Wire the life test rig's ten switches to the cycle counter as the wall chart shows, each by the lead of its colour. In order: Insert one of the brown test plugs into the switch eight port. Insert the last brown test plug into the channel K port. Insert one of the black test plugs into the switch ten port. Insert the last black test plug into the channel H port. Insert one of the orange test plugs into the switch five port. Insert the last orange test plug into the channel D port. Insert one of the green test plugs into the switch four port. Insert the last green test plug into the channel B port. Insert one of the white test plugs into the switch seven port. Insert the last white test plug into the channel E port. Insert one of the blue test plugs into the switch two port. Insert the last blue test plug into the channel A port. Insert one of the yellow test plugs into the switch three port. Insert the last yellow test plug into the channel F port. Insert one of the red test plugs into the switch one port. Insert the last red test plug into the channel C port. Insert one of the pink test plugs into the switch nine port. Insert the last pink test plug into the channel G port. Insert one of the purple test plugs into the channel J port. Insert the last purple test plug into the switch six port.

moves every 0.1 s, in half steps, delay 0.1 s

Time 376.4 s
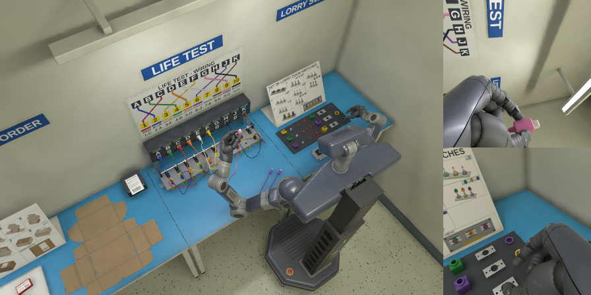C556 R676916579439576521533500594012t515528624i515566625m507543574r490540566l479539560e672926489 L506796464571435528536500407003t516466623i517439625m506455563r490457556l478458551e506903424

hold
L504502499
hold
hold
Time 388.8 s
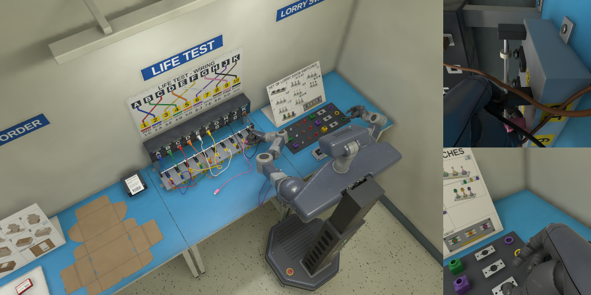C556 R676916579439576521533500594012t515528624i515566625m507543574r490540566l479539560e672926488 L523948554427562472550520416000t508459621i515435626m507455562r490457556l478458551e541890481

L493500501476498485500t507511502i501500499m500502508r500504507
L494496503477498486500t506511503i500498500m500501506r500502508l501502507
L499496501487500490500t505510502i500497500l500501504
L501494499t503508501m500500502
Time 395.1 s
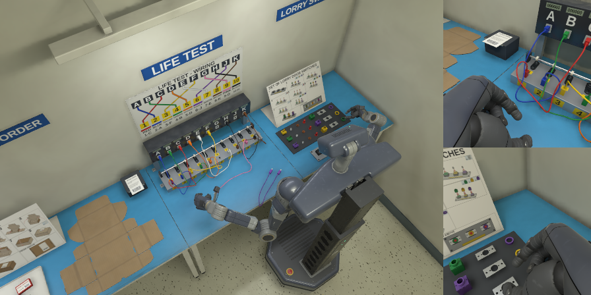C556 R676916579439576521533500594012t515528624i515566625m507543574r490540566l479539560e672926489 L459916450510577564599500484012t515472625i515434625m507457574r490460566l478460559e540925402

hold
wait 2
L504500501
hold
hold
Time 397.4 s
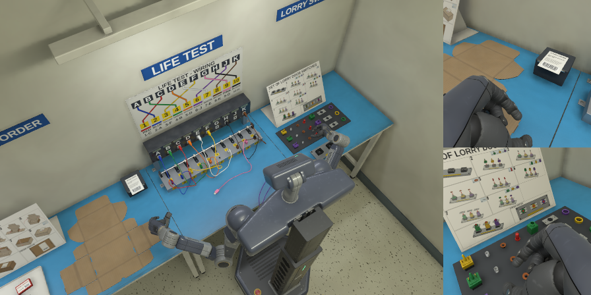C556 R618916546439577521533500594012t515528624i515566625m507543574r490540566l479539560e615926456 L402917417511576564599500484012t515472625i515434625m507457574r490460566l478460559e484925369

hold
hold
hold
hold
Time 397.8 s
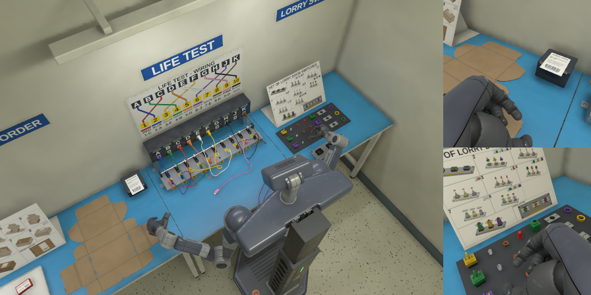C556 R617916545439576521533500594012t515528624i515566625m507543574r490540566l479539560e613926455 L401916417510577563599500484012t515472625i515434625m507457574r490460566l478460559e482925368

hold
hold
hold
hold
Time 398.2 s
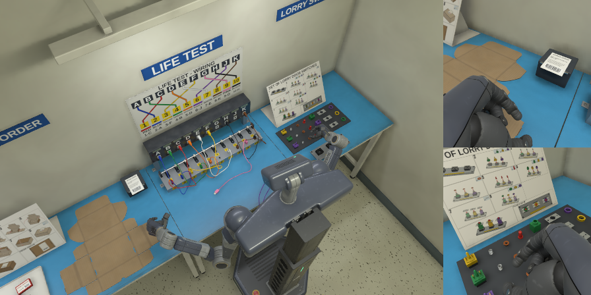C556 R617916545439576521533500594012t515528624i515566625m507543574r490540566l479539560e613926455 L401916416510577563599500484012t515472625i515434625m507457574r490460566l478460559e482925368

R482502490499496501500
R457504478496492501500
R435504467492486503500
R419506460487478504500
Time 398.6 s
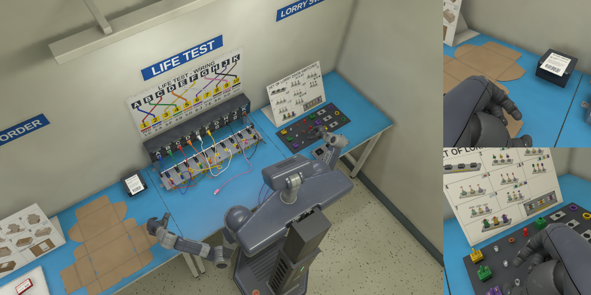C556 R612917543438576518530502595012t515528624i515566625m507543574r490540566l479539560e611927453 L401916417510577563599500484012t515472625i515434625m507457574r490460566l478460559e482925368

R408508457484472504500
R405510454483468503500
R405510454483466503500
R403508456484464502500
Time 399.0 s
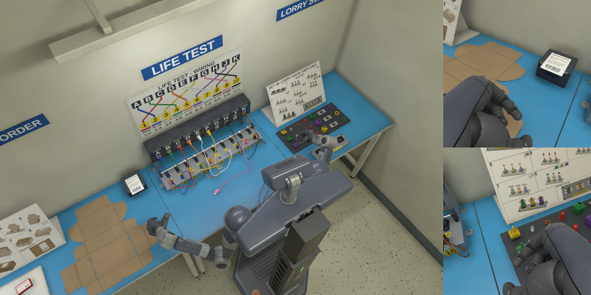C556 R592919533435576497511513599012t515528624i515566625m507543574r490540566l479539560e608928452 L401916416510577563599500484012t515472625i515434625m507457574r490460566l478460559e482925368

R401508456487460502500
R402510454493460501500e499500504
R402510454497460500500e497500500
R402508454501460501500
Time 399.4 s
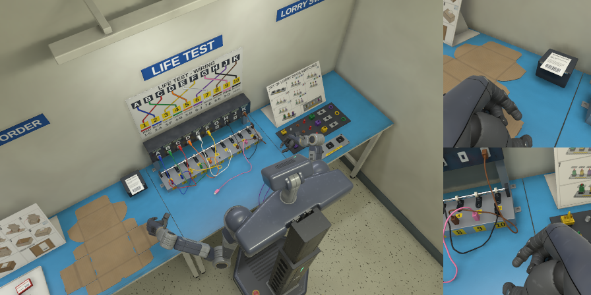C556 R570921522439574471481522596012t515528624i515566625m507543574r490540566l479539560e606928453 L401916417510577563599500484012t515472625i515434625m507457574r490460566l478460559e482925368

R402508451507460504500
R402510451511462506500
R402508451513464507500
R402508451514466508500
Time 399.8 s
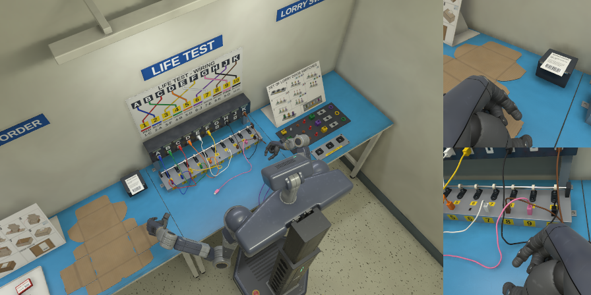C556 R547923511449575457453518586012t515528624i515566625m507543574r490540566l479539560e603928452 L401916416510577563599500484012t515472625i515434625m507457574r490460566l478460559e482925368

R403510450516468510500
R403512450514472511500
R405512451510478510500
R405512451509484508500e496500510
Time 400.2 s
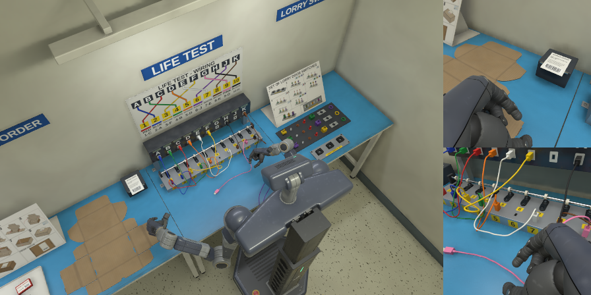C556 R525926500456576453432505573012t515528624i515566625m507543574r490540566l479539560e601929451 L401916416510577563599500484012t515472625i515434625m507457574r490460566l478460559e482925368

R405514451506492506500
R405516451
R405520451
R408524454
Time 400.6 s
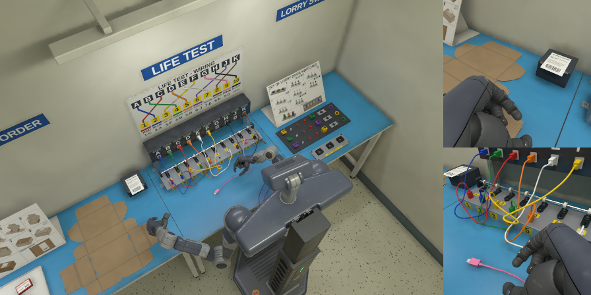C556 R503929489458577452425501566012t515528624i515566625m507543574r490540566l479539560e599928455 L401916416510577563599500484012t515472625i515434625m507457574r490460566l478460559e482925368

R412534458
R423546464
R453554476
R480556492
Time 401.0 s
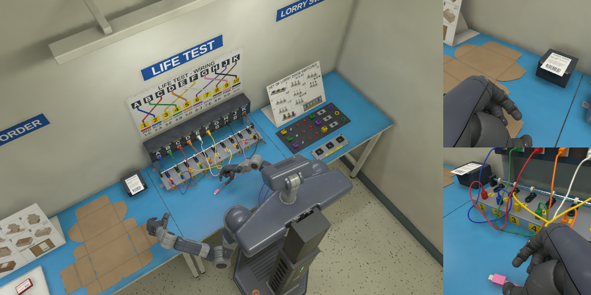C556 R483937479458577452425501566012t515528624i515566625m507543574r490540566l479539560e593927461 L401916416510577563599500484012t515472625i515434625m507457574r490460566l478460559e482925368

R496548499
R503532500
R504516501
hold
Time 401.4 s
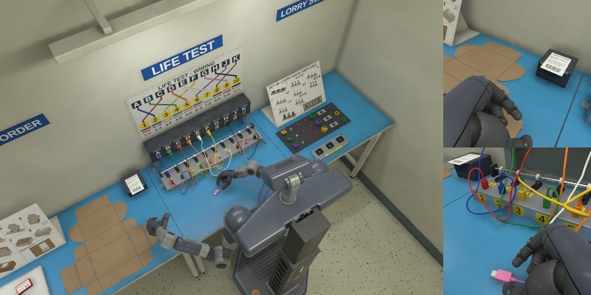C556 R480948478457577452426500567012t515528624i515566625m507543574r490540566l479539560e593928458 L401916416510577563599500484012t515472625i515434625m507457574r490460566l478460559e482925368

hold
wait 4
R504498501
hold
hold
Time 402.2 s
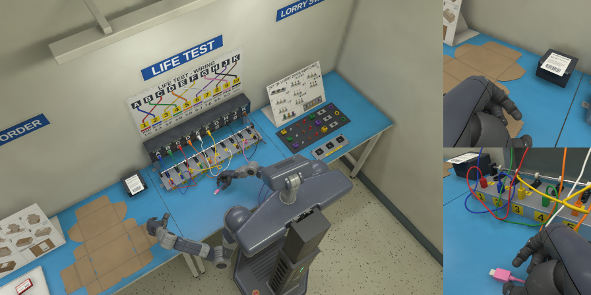C556 R480948478457577453426500567012t515528624i515566625m507543574r490540566l479539560e594928458 L401916416510577563599500484012t515472625i515434625m507457574r490460566l478460559e482925368

hold
R489504492
R474510486e490492524
R473518488
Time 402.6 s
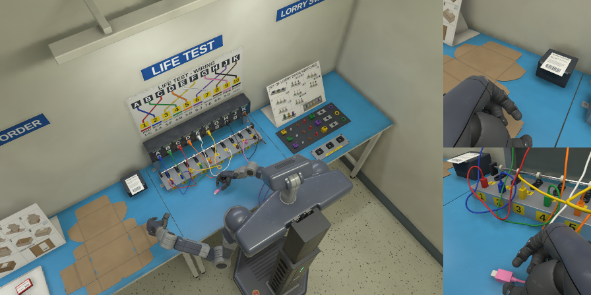C556 R478949477457577452426500567012t515528624i515566625m507543574r490540566l479539560e593928458 L401916416510577563599500484012t515472625i515434625m507457574r490460566l478460559e482925368

R479524490
R490524493
R500520497
R504516499
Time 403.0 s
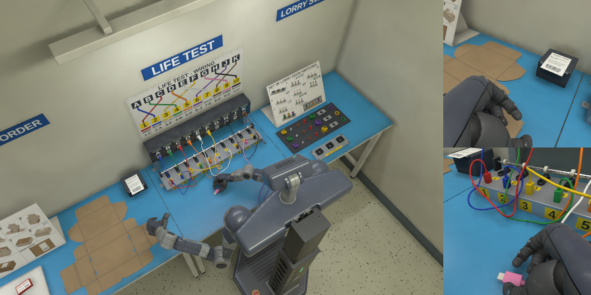C556 R474954476457577453426500567012t515528624i515566625m507543574r490540566l479539560e591927461 L400916416511577563599500484012t515472625i515434625m507457574r490460566l478460559e482925368

R503512500
hold
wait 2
Rt500504500i500495500
hold
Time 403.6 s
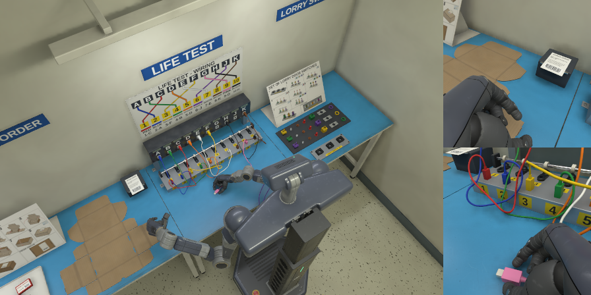C556 R474957476457577453426500567012t515528624i515566625m507543574r490540566l479539560e591927461 L401916416511577563599500484012t515472625i515434625m507457574r490460566l478460559e482925368

Ri500494500
Rt500503500i501494500
Rt500504500i500498500
Rt501505499i501494498r500500499l500500499
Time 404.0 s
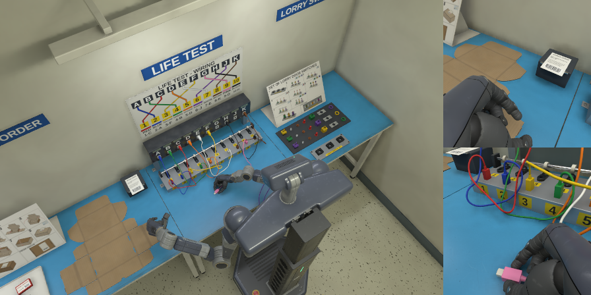C556 R474957476457577453426500567006t515531624i515561626m507543574r490540566l479539560e591927461 L401916416510577563599500484012t515472625i515434625m507457574r490460566l478460559e482925368

Rt501511496i502488495m500500497r500500497l500500498
Rt502516494i503483493l501500497
Rm500500497r500500497
Rt502517495m500500497r500500497l501501497
